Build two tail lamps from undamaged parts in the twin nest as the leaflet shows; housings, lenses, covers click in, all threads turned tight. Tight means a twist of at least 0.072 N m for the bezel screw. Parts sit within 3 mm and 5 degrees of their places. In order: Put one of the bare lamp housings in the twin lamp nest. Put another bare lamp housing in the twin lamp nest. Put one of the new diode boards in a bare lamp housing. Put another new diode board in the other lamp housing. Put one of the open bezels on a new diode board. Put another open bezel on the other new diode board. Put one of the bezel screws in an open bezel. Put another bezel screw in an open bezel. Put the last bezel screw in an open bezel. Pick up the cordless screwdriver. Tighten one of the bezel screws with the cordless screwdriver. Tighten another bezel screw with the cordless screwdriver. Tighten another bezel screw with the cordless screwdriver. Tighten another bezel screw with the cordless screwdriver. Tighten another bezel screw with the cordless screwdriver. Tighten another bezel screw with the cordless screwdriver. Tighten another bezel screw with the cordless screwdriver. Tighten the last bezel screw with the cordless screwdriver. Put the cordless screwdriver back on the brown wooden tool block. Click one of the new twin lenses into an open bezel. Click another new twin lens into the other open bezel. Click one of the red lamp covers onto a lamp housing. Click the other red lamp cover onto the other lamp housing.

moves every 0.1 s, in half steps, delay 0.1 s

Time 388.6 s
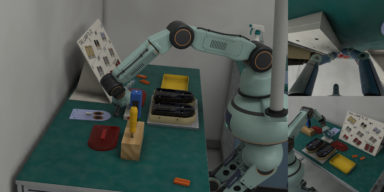C524 R494712695530567568430468563080t500495645i521513647m402557626e542617668

R497504501
R497502501t500501500
hold
hold
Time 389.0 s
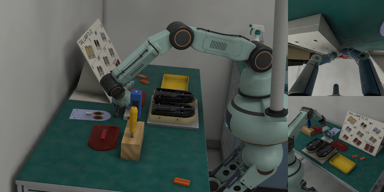C524 R494712695530567568430468563079t500496644i521513647m402557626e542617668

hold
hold
hold
R500498500
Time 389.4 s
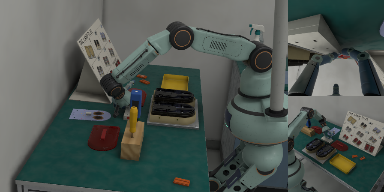C524 R494713695530567568430468563078t500497644i521513647m402557626e542617668

hold
R500498500
hold
hold
hold
Ri499499500
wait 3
Ri499499500
hold
hold
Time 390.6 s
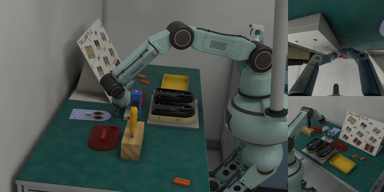C524 R494712695530567568430468563078t500496644i520512647m402557626e542617668

Ri499500500
Ri499500500
hold
Ri499499500
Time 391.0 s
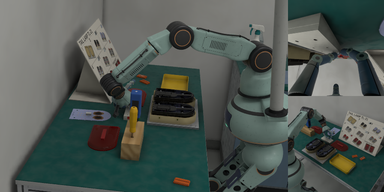C524 R494712695530567568430468563077t500496644i519511647m402557626e542617668

hold
hold
hold
hold
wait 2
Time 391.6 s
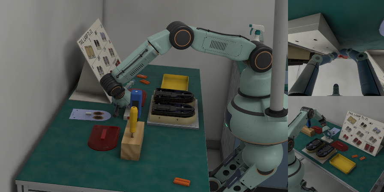C524 R494712695530567568430468563077t500496644i519511647m402557626e542617668

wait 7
R500498500
R500494500
R500490500
R500488500
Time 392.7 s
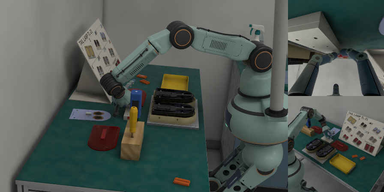C524 R494711695530567568430468563077t500496644i519511647m402557626e542616668

R502486501
R503484499
R507488500
R513494499
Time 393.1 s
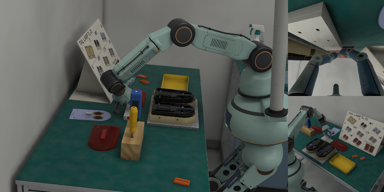C524 R495708695530567568430467563077t500496644i519511647m402557626e543613668

R514496497
R511496498
R507498500
R504500501
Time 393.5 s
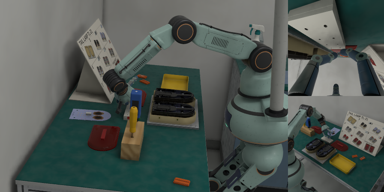C524 R497707695530567568430467563077t500496644i519511647m402557626e544611668

hold
hold
hold
R501500496496500502500
R501500491492502505500
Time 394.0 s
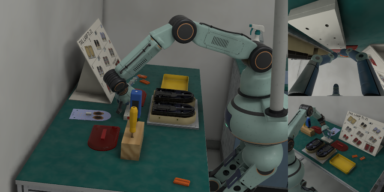C524 R497707694530568567430468563077t500496644i519511647m402557626e544610668

R500498488491502506500
R500498488490500508500
R502498487488500507500
R501498484486502507500
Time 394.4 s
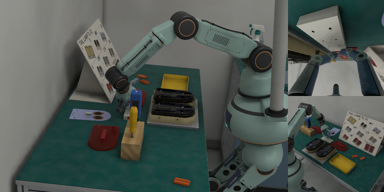C524 R497707691527574562432469566077t500496644i519511647m402557626e546605668

R500498481483502511500i499500500
R501498479482502512500
R503496478480502513500
R502496475477502514500
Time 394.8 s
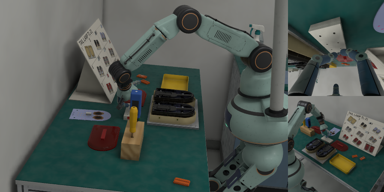C524 R498707687521583551435472571076t500496644i518511647m402557626e549598670

R502496475476502515500i499499500
R501498472476502515500
R501500472476502515500
R501502472476502515500
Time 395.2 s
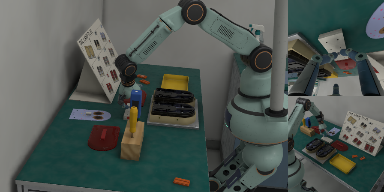C524 R498707679510594533440479577076t500496645i518511647m402557626e553590672

R502500475476502515500
R502502475476502515500
R504504476477502514500
R503504478481502511500
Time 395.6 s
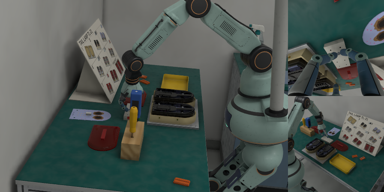C524 R498708674501598518442485580076t500496645i518511647m402557626e557584674

R500502481483500511500
R502502482485500509500
R503502485486502507500
R500502488488502507500
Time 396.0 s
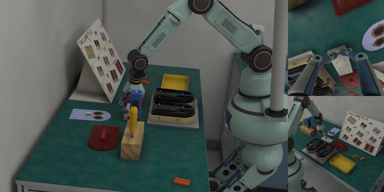C524 R498709670494600507444491582076t500496645i518511647m402557626e559581676

R499500490490500508500
R501500491491500506500
R501506496
R501512498
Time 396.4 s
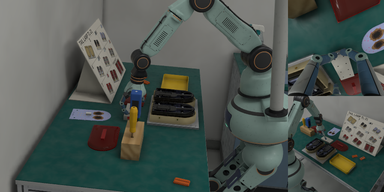C524 R498709668490599502444493583076t500496645i518511647m402557626e560580677

R500514500
R500512500
R500508500
R500506500
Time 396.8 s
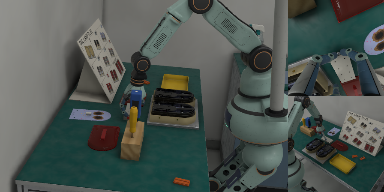C524 R498711668490600502444493583076t500496645i518511647m402557626e559581677

hold
hold
hold
R501502503
R501504506
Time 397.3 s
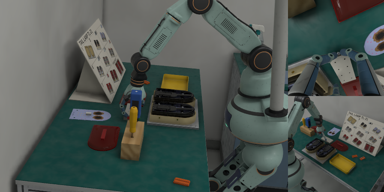C524 R498712668490600502444493583076t500496645i518511647m402557626e558582677

R501504506
R499502504
R501500503
R501500503
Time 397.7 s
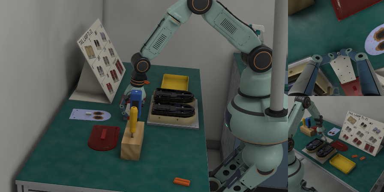C524 R498713669490600502444493583076t500496645i518511647m402557626e558582677

R502498504
R501498506
hold
R499498502
